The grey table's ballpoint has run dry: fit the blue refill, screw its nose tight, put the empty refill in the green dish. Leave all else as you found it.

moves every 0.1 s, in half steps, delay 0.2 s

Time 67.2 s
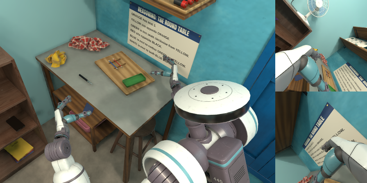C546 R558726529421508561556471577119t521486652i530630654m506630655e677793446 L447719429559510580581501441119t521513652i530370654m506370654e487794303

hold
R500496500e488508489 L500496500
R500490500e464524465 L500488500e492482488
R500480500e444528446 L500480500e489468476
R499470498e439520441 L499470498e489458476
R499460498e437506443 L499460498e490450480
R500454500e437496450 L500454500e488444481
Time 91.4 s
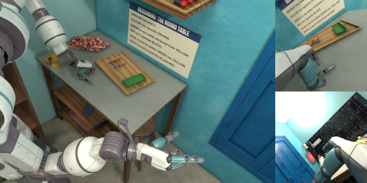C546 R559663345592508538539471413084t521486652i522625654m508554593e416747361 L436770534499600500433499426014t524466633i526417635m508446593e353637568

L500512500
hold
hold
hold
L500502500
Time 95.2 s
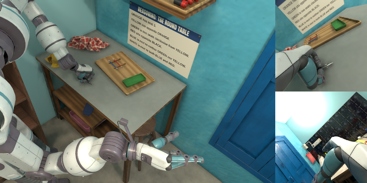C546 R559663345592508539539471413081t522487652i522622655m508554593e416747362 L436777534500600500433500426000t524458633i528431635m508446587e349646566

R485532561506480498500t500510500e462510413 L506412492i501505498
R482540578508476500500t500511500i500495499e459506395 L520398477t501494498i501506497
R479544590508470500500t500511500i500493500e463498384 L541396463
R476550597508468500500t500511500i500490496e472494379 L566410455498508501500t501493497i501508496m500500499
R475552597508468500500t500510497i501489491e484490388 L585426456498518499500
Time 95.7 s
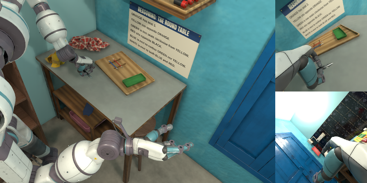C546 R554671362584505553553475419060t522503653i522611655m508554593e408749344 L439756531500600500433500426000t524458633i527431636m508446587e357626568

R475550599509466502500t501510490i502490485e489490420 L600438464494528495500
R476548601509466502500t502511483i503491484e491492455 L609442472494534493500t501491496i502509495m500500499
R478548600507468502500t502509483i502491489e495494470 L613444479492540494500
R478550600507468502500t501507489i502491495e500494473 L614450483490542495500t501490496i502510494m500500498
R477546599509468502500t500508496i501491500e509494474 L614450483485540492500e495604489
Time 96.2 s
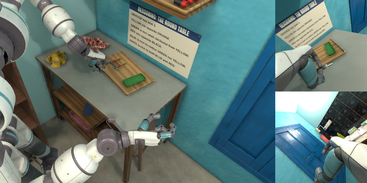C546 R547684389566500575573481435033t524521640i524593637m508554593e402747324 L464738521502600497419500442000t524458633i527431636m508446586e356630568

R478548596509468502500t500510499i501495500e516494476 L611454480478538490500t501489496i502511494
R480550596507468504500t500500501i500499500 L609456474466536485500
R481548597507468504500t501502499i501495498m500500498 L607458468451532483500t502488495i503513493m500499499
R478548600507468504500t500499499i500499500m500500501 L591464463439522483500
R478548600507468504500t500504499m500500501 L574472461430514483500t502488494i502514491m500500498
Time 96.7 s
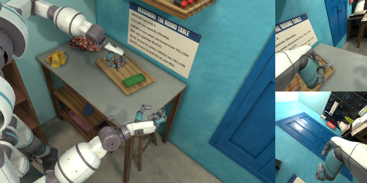C546 R540696415544495590589487456019t524530634i526584635m508554593e404746320 L493726514505597475403499474000t524457633i528431637m508446584e357655566

R478546600506468505500t500503499i500498500m500500501 L555482461426506484500e515586473
R480546600506468505500t500508498i501492497m500500496 L546488459425502485500e510612457
R480548600506470505500t500501500i500501500m501500500 L542492458423500487500t501486493i498514491m500499499e510638436
R480546600506470505500m500500501 L544492458423500487500e519654415
R478548602506470507500t500498502 L541498455424500489500t502485492i498515490m500499498
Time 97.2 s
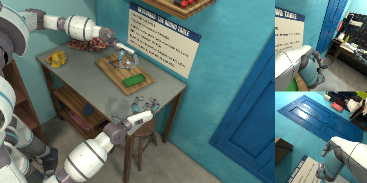C546 R533708442518490598598493481010t524535632i527577633m508554591e416744318 L510717501511563423401499485000t525457634i532432636m508445582e364677559

R481548599504470507500t500499501 L542500450426500489500
R484540588504472505500 L538500453433500491500t504484491i498515490
R488530572503478503500 L534500459441502492500
R491524553501484504500 L524500468457502494500
R490518538499488504500 L516500476470500496500
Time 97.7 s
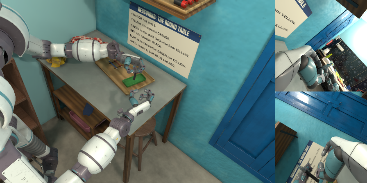C546 R526720467494485599600498506015t524534633i526583635m508554593e434740321 L521712488514504401401500486000t524457634i527432636m508444580e372714534

R496506520 L507498488483498499500
R498502509
hold
hold
R498494521505498503500
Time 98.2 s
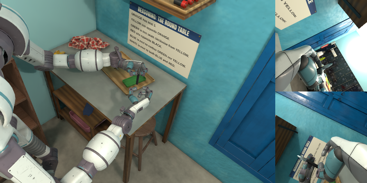C546 R525723474487484598599501513015t524534633i526583635m508554593e442737324 L523711484513484402401500486000t524457634i527432636m508444580e377726521

R494488543510498505500
R490484559512500505500
R492486559509502503500
R493488548507500502500
R495488533502500501500
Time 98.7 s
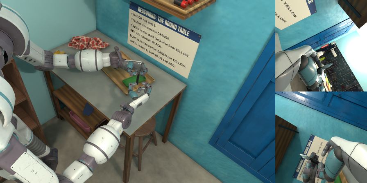C546 R523720483487477597599502514015t524534633i526583635m508554593e442738332 L523712484514484402401499486000t524457634i527432636m508444580e377726521

R498496515
R499498504
hold
hold
hold
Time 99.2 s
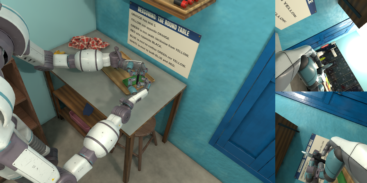C546 R523719489487476596599503514015t524534633i526583635m508554593e441740340 L523712484514485402401499486000t524457634i527432636m508444580e377726521

Rt500502500i500499500
Rt500505500i500496501
hold
Ri501495500
Ri501494500
Rt500501500
Rt500501500i500495500
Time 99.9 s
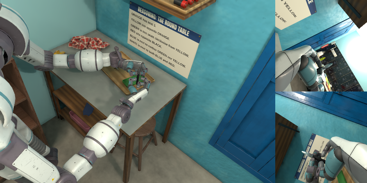C546 R523718489487476596599503514008t524538633i526579636m508554593e440740340 L523712484514485402401499486000t524457634i527432636m508444580e377726521

Rt499503500i500495500
Rt500504500i501495500
Rt500501500i501495500
Ri500499499
Rt500503498i500497498m500500499
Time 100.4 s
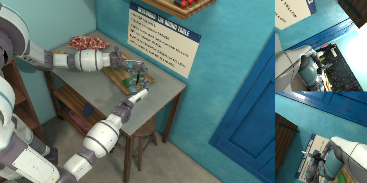C546 R523718489487476596599503514002t524541634i527571636m508554593e440740340 L523712484514485402401499486000t524457634i527432636m508444580e377726521

Rt500504498m500500496
Rt500505498i500496498
Rm500500496
Rm500500496
hold
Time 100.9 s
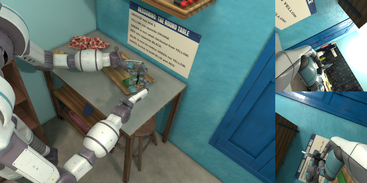C546 R523718489487476596599503514001t524541633i527569635m508555590e440740340 L523712484514485402401499486000t524457634i527432636m508444580e377726521

Lt502487494i502512493m500500499
Lt501496498i501504498
Rm500500501 Lt500501500i500499500m500500501
Lm500500501
Lt500501500i500499500
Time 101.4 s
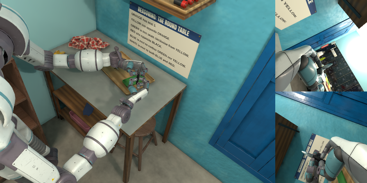C546 R523718489487476596599503514000t524541633i527569635m508555586e440740340 L523712484514485402401499486000t524457634i527432636m508444579e377726521

Lt500501500i500499500
Lt500503500i499497500
Lt500507500i499492499m500501504
Lt500510501i499489499m500501507
Lt500507500i499491499m500500507
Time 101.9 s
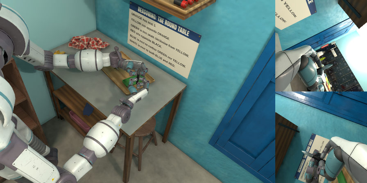C546 R523718489487476596599503514000t524542633i527569635m508555587e440740340 L523712484514485402401499486002t524459634i527430636m508444580e377726521

Rt501505498i501495498 Lt500502499m500500507
Lt500498499m500500506
Rt501506498i501494498m500500499 L501500502
L499502511
Rt501507497i501493496m500500498 L497504524m500500501
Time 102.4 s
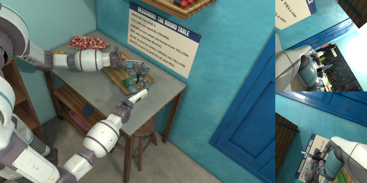C546 R523718489487476596599503514000t524542633i527569635m508555587e440740340 L523712484514485402401499486014t524467633i526418635m508445590e377726521

Rt501508497i501492496m500500498 L494506537e501492512
L493506548e502490514
Rt502509496i502491495m500500498 L494508558e502490514
L492508557e504490513
Rt501510496i502490494m500501498 L494506537e502494508
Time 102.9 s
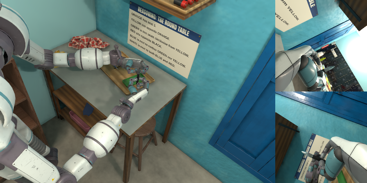C546 R523718489487476596599503514000t524543633i527569636m508555585e440740340 L523713489513484402401499486013t524466633i526418635m508445592e377724523

Le503498503
Rt501511495i502488493m500500498
hold
Rt502512495m500500498 L500500500
hold
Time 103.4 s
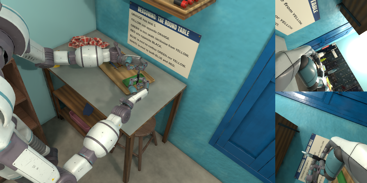C546 R523719489487476596599503514000t524543633i527569636m508555582e440740340 L521714499514485402401499486013t524466633i526418635m508445592e377723525

Rt502513494i503487492m500501498
hold
L500500500
hold
hold
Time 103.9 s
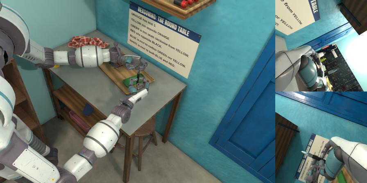C546 R523718489487476596599503514000t525543633i529569636m508556579e440740340 L521714499514485402401499486013t524466633i526418635m508445592e377723525

Lt500500501i500498502m500500501
Lt501508510i499489512m499499514
Lt501524519i501472520m498487539
Lt500537518i503460515m499452556
Lt498538508i505466505m501429545
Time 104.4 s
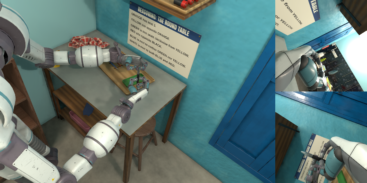C546 R523718489487476596599503514000t525543633i530569636m508556579e440740340 L521714499514485402401499486016t524467636i525415639m508446596e377723525

Lt498525500i507482499m502448523
Lt497512498i506493499m502470503
Lt498505499m501487500
hold
hold
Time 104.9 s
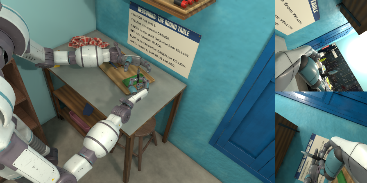C546 R523718489487476596599503514000t525543633i530569636m508556579e440740340 L521714499514485402401499486116t523512652i532371654m508379655e377723525

R499504498 L499500498502502499500t500497501m500499500
R493518492 L498498492513508500500t500491502i500504501m500504500
R484536482498502501500 L496494487525514501500t500488502i500507501m500507500
R475552472496504499500 L494488479540522503500t500487501i500509501m500510500
R469564465496504499500 L491486469552530501500t500489500i500510500m500511500
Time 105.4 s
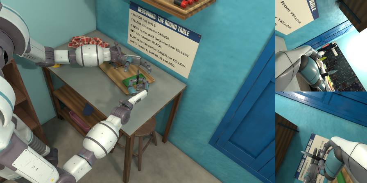C546 R522721488488476596599503514000t525543633i530569636m508556579e440740339 L521714498510490401400500490115t521508653i534373654m509372655e378722526

R466572462494504500500e439518478 L489482464564536498500t500491500i500510500m500511500e546412576
R467578460494506500500t503513494i500487492e437518479 L487484456573540493500t500491500i500510500m500511500e552408570
R467576460496506499500e442514480 L486482454577542486500t500491500i500510500m500511500e554416557
R466574462496504499500e448512480 L483484451577542479500t500490500i500510500m500511500e556428542
R469562467496502499500e456508484 L483484449574542474500t500491500i500510500m500511500e551440531
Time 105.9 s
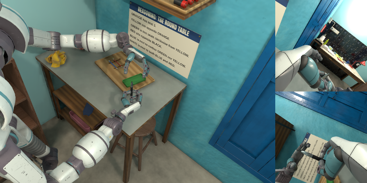C546 R514739479492481598600503509000t525543633i530569636m508556579e426744334 L517713489482542411402500520082t521492654i534389655m509389655e387703543

R478548475496502499500e467506487 L480484446572542468500t500492500i500510500m500511500
R488526487 L477486444568544463500t500492500i500511500m500511500
R496510495 L476490447565546460500t500492500i500511500m500506500
L477496450556550456500t500492500i500506500m500506500
L479504456546558457500t500497500i500505500m500504500
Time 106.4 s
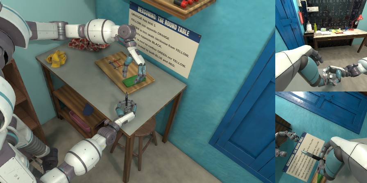C546 R508752472494484599600503506000t525543633i530569636m508556579e416747330 L511712477477591466418500557052t521479654i534405655m509406655e399689550

L482514468535570464500t500500499m500501499
L490520480525578472500t500496499i500504499m500503499
L495528491517582480500t500498500i500501500m500501500
L499532496511586486500
L500532500509586489500i500499500
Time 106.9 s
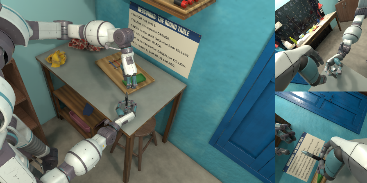C546 R508752472494484599600503506000t525543633i530569636m508556579e416747330 L508715470505600506465496594040t521473653i534413655m509411654e406687550

R500500500 L500534500508586491500
L500532500505588494500
L502530501501588498500
L502528501501586504500
L504526499501586510500e576478469
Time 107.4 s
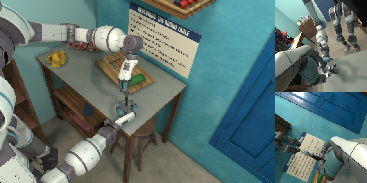C546 R508752472494484599600503506000t525543633i530569636m508556579e416747330 L508723470520598502542489590040t521472654i534412655m509412655e416688545

L505524496504586513500e590440480
L507522496508586514500e595412484
L505524494510586514500e596402480
L503522495512584511500e591400475
L503520495513580509500e585398471
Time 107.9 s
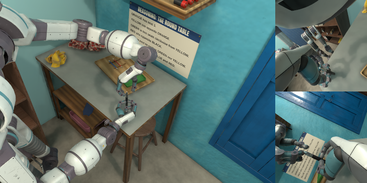C546 R508752472494484599600503506000t525543633i530569636m508556579e416746330 L509730469509599492594494532040t521472654i534412654m509412655e436678539

L503518495512574507500e578398467
L501514496510560505500e561410467
L501510498507544502500e544430472
Rt504513495i500486492 L500506500504522501500e525460484
hold
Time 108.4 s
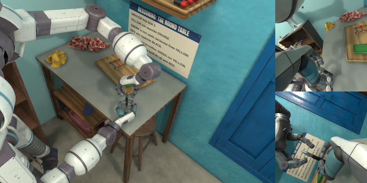C546 R508752472494484598600503506000t525543633i530569636m508556579e416746330 L509735469500600498596499471040t521472654i534412654m509412655e456653532

hold
L502498499500500500500
hold
L499500498
hold
